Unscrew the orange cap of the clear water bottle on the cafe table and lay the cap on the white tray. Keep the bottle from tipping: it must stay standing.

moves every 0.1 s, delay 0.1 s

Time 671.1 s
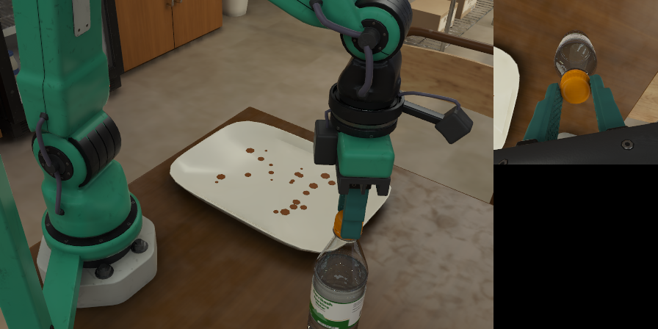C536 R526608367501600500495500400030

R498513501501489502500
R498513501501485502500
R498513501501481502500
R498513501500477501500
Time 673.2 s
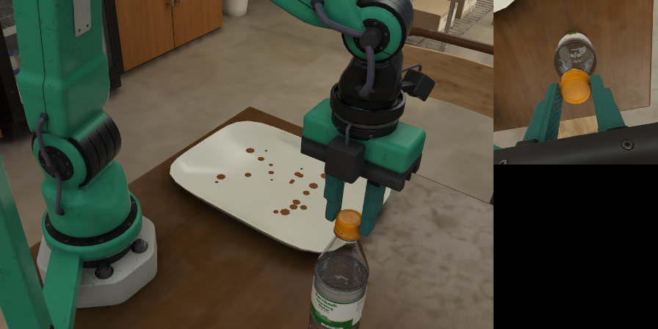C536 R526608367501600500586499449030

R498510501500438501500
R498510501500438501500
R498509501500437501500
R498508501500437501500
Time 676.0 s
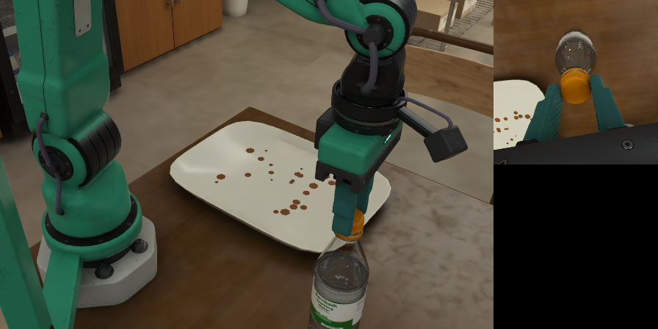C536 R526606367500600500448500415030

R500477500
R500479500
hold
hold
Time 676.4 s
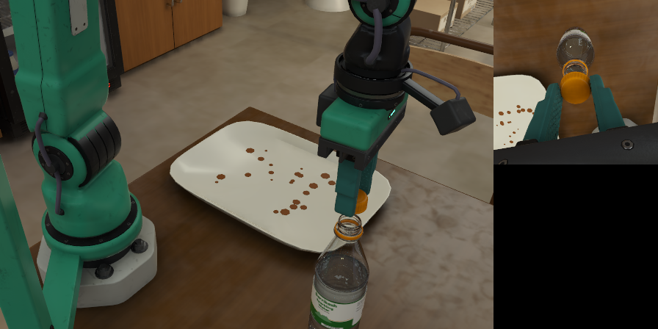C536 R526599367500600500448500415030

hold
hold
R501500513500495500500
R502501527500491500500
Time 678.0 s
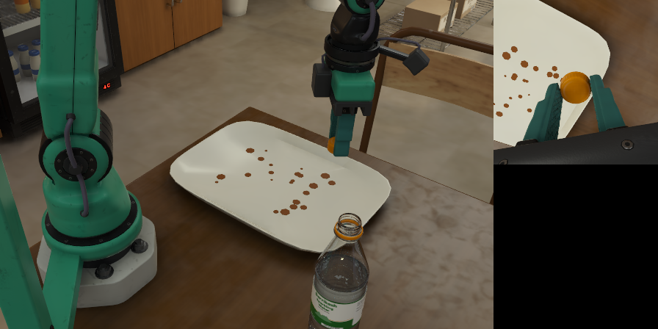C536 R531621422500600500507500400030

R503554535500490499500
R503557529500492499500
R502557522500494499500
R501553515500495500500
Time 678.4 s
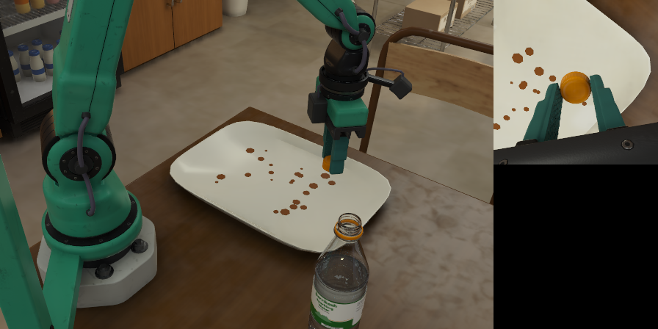C536 R532639432500600500518500402030

R500546509
R500538505
R500529502
R500521501
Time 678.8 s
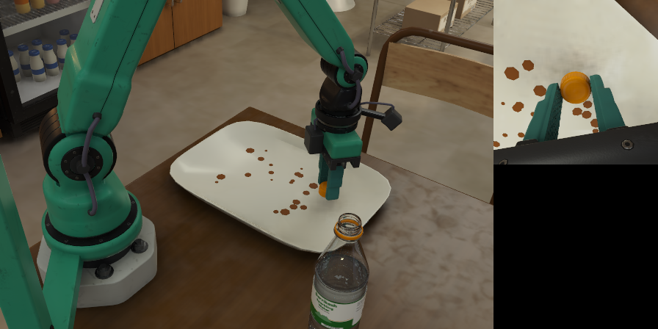C536 R532653435500600500520500402030

R500513500
hold
hold
hold
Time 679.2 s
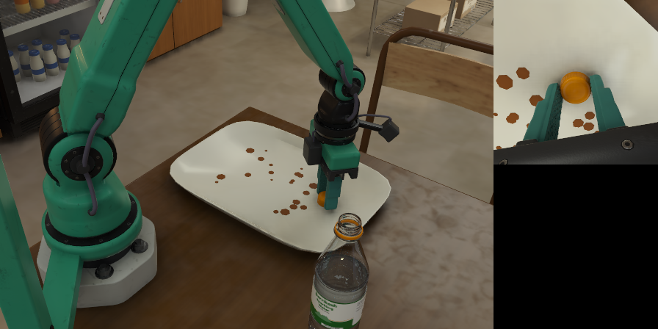C536 R532656435500600500520500402030

R500501500500500500524
hold
hold
hold
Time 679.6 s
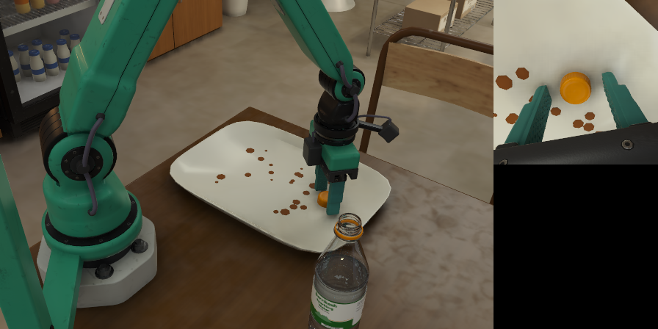C536 R532657435500600500520500402054

R501493500501500498500
R503482501502500495500
R506468502504500490500
R509455503506500486500
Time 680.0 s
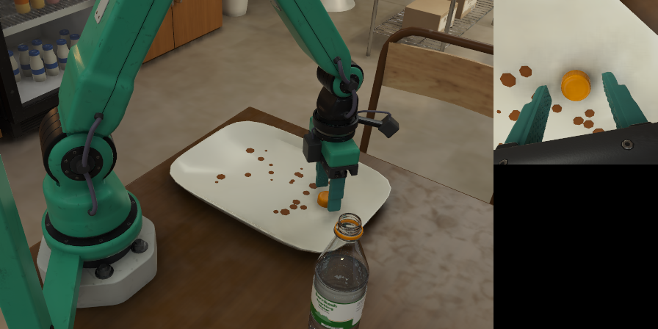C536 R533652435505600502520501402054

R512448504507500482500
R514446505508500480500
R516448506508500480500
R516450507508500480500
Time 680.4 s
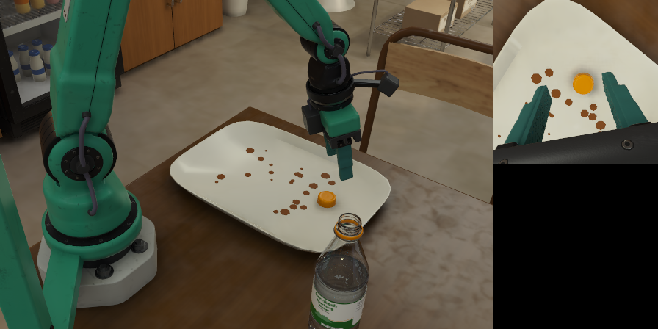C536 R537634437526596510521505402054

R518452507508500480500
R517453507508500479500
R518454507508500479500
R518454507508500479500
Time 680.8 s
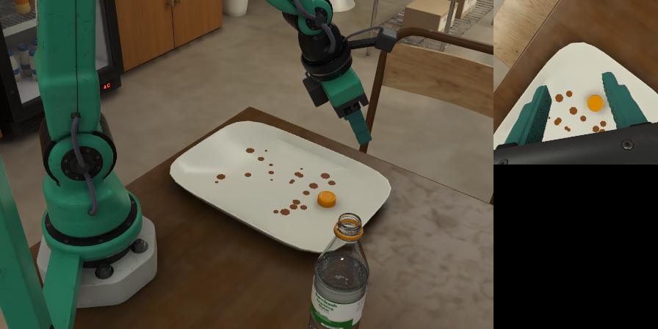C536 R543618439548586519523509403054

R517458507507500481500
R514465506506500484500
R510475504505500488500
R506486502
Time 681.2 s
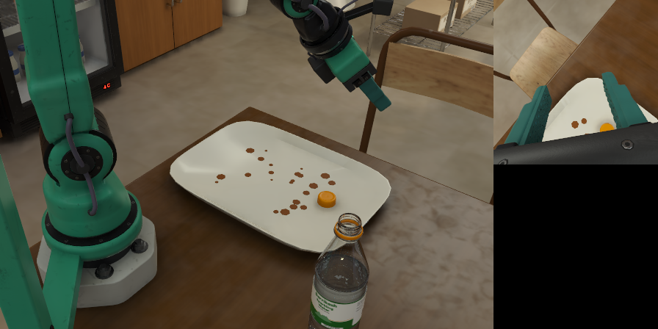C536 R548606441564573525525511404054

hold
R501498500
hold
hold
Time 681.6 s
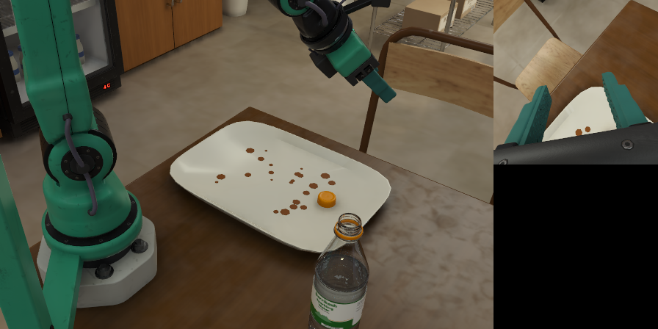C536 R549604441566571526525512404054

hold
hold
hold
hold
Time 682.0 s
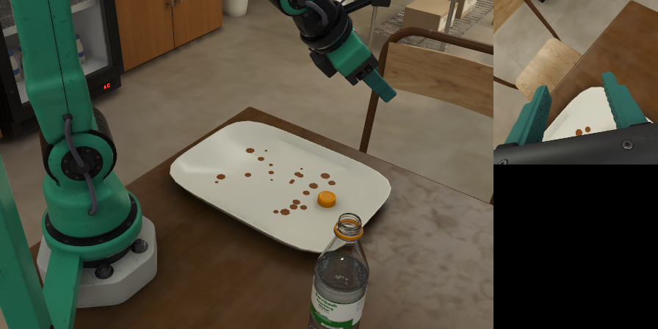C536 R549604441566571526525512404054

hold
hold
hold
hold
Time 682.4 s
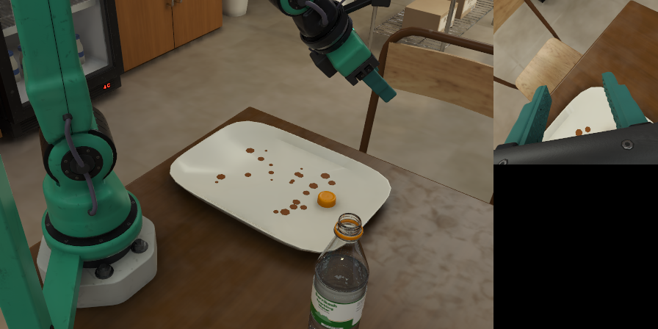C536 R549604441566571526525512404054

hold
hold
hold
hold
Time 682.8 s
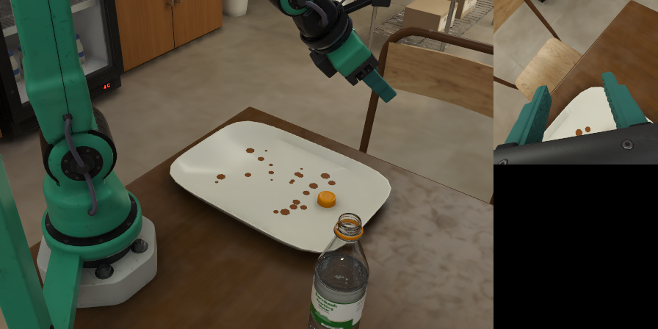C536 R549604441566571526525512404054

done
